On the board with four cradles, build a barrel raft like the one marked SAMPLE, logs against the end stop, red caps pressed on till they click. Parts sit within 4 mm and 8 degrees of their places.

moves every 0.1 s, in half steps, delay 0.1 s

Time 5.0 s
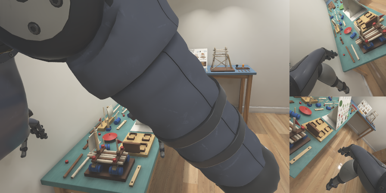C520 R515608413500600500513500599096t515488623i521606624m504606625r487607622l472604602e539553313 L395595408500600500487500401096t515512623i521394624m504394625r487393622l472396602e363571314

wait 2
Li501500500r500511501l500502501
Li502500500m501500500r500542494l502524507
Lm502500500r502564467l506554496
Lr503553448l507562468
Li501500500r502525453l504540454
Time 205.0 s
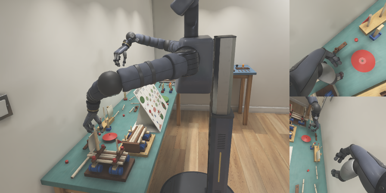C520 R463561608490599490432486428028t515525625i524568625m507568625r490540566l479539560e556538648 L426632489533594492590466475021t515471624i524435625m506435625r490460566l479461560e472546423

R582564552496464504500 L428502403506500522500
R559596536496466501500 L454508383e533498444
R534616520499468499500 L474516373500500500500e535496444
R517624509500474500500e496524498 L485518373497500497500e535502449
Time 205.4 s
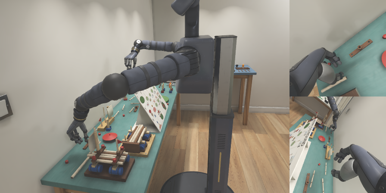C520 R477579617491598484453482414028t515525625i524568625m507568625r490540566l479539560e568543649 L414633465525597494593474474021t515471624i524435625m506435625r490460566l479461560e478546411

R507628505500478500500e483524496 L493518379496500493500e529506460
R503628503500478500500 L499516388498500491500e526504469
R501628499500478500500 L500514411497500494500
R500628500501480499500 L499510439497500494500
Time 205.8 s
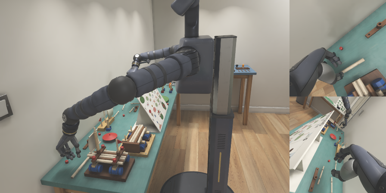C520 R478608617494598482468481407028t515525625i524568625m507568625r490540566l479539560e562551648 L414637441530595492592469474021t515471624i524435625m506435625r490460566l479461560e484548404

R499622501501482499500 L500504470
R500612500501482501500
R501588499501486501500
R503560500500490500500 L500500500
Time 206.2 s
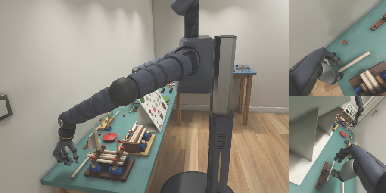C520 R478632617496598482480482404028t515525625i524568625m507568625r490540566l479539560e554561644 L413637437531595491591467474021t515471624i524435625m506435625r490460566l479461560e485548403

R500528500
R500508500
R500500500
hold
hold
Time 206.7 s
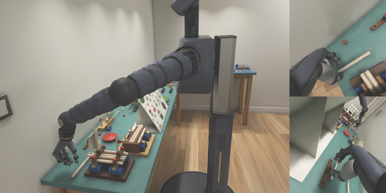C520 R478636617497598482482482403028t515525625i524568625m507568625r490540566l479539560e552564643 L413637437531595491591467474021t515471624i524435625m506435625r490460566l479461560e485548403

hold
hold
R497498500
hold
R500500500
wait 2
L503518500
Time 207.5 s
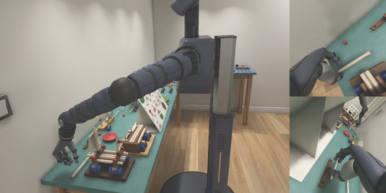C520 R478636617497598482482482403028t515525625i524568625m507568625r490540566l479539560e552564643 L413637437531595491591467474021t515471624i524435625m506435625r490460566l479461560e485548403

L503538500
L501550499
L500550500
L500536500
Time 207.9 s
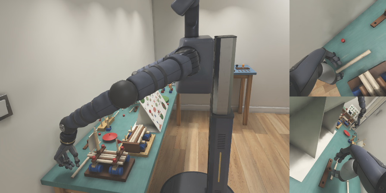C520 R478636617497598482482482403028t515525625i524568625m507568625r490540566l479539560e552564643 L414646437532594491591467474021t515471624i524435625m506435625r490460566l479461560e483553406

L500518500t500496500i500503500m500503500
L500508500t500495500i500504500m500504500
L500504500i500504500m500504500
L500502500t500496500i500505500m500504500
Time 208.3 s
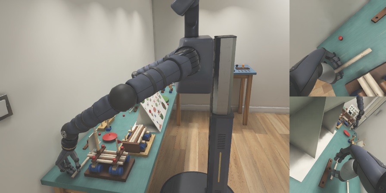C520 R478636617497598482482482403028t515525625i524568625m507568625r490540566l479539560e552564643 L414650437532594491591467474015t515468624i524438625m506438625r490460566l479461560e483555407

L500502500t500501500i499500500m501500500
Lt500496499i499502499m500502499r500499498l500500499
L501500501500498500500t500495499i499502499m500502499r500500497l500500497
L500498506500492500500r500500497
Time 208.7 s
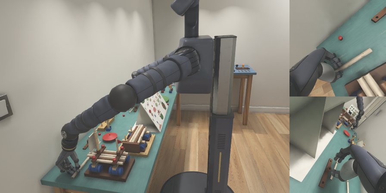C520 R478636617497598482482482403028t515525625i524568625m507568625r490540566l479539560e552564643 L414650437531595491591467475010t515465624i523441625m506440625r490460565l479461559e483555407

L498498513500484500500r500500497
L498498518500480500500r500500497l500500498
L498500518500478500500m500502500l500499498e492490510
L499500517500480500500r500499498
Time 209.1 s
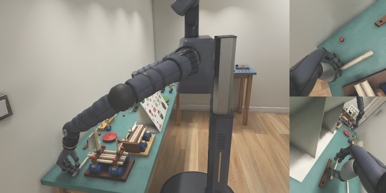C520 R478636617497598482482482403028t515525625i524568625m507568625r490540566l479539560e552563643 L413650440532595495594467486005t515462623i523442624m506441624r490460561l479461556e481554408

L499500517500480500500t501498499i500501500l500499498
L499502517500478500500r500499499
L498500518500480500500r499499499
L498500518500480500500
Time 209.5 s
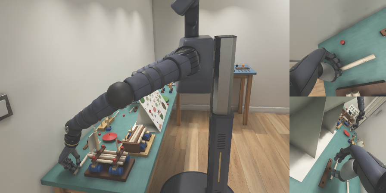C520 R478636617497598482482482403028t515525625i524568625m507568625r490540566l479539560e552563643 L413650443532595500595468500004t515462623i523443624m506443624r490459560l478460554e480553410

L498502518500480500500
L499502520500480500500
L500502518500480500500
L499502520500480500500
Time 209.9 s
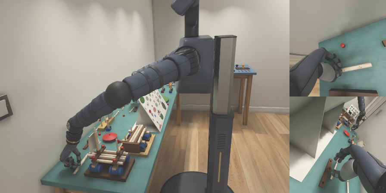C520 R478636617497598482482482403028t515525625i524568625m507568625r490540566l479539560e552563643 L413650447532595505594468514003t514461623i523443624m506443624r490458559l478460554e479553412

L498502518500478500500
L496502520500480500500
L498504518500484500500
L499504511500490500500t502501500i501498500m500499500r500500501l501500501
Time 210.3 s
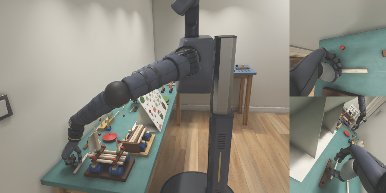C520 R478636617497598482482482403028t515525625i524568625m507568625r490540566l479539560e552563643 L412650452531595511590468530004t514462623i523443624m506443625r490458559l478460554e477554415

Lt501505501i501495501m500496500r500500503l500500502
Lt501507502i501493501m500494501r500500504l501502503
Lt501508502r500499504l501502503
Lt501506501r500500502l501501503
